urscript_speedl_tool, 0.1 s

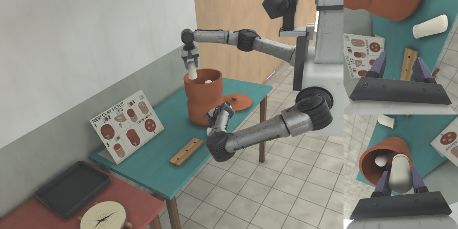R 24 656 1623, 3 100 -2, -99 2 -16, 46. L 92 914 1413, -42 64 64, 49 75 -44, 64. Base. Camera 1086, -7 51 86, 99 14 0

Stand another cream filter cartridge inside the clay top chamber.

speedl(in_tool([-0.165, -0.091, 0.124, -0.01, -0.07, -1.36]), a=5) # right
rq_move(140) # right
speedl(in_tool([0.029, -0.002, 0.131, -0.79, 0.34, 1.24]), a=5) # left
rq_move(82) # left
set_base([0.000, 0.000, 0.00])
